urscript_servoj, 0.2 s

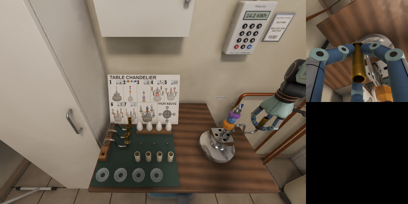R joints 33 17 88 6 67 -156, 420 -263 189, 0 1 -100, -52 85 1, 12, tips 0 -13 146, 13 8 146, -13 7 146. Torso joints 220. Base. Head 0 41. Camera 60 210 636, 75 0 -66, 0 -100 0
servoj([0.5700, 0.2991, 1.5350, 0.1058, 1.1690, -2.7213])
rq_move(233)
set_thumb([0.000, -0.013, 0.146])
set_index([0.013, 0.008, 0.146])
set_middle([-0.013, 0.007, 0.146])
set_torso([0.220])
set_base([0.000, 0.000, 0.0000])
set_head([-0.0003, 0.7163])

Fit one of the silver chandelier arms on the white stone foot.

servoj([0.5601, 0.2957, 1.5539, 0.1037, 1.1519, -2.7174])
rq_move(254)
set_thumb([0.000, 0.005, 0.136])
set_index([-0.012, -0.005, 0.129])
set_middle([0.012, -0.007, 0.127])
